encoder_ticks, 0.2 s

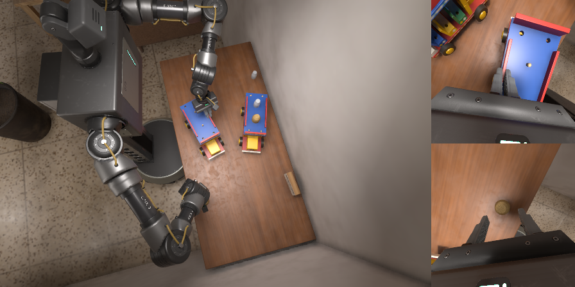R joints 72 63 -121 122 -54 -45 7, 337 -434 82, 18 -19 -97, -71 -71 0, 64. L joints 85 5 -110 113 -59 -24 -52, 400 -29 179, 13 -28 -95, -91 -41 0, 5. Torso joints 881. Camera 402 -460 1310, 2 24 -97, 100 -7 0
2867,2766,675,3436,1435,1535,2128,64,3012,2099,801,3337,1378,1769,1452,5,881

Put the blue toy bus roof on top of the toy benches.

2867,2766,675,3436,1435,1535,2127,64,3010,2102,801,3335,1380,1770,1447,0,881
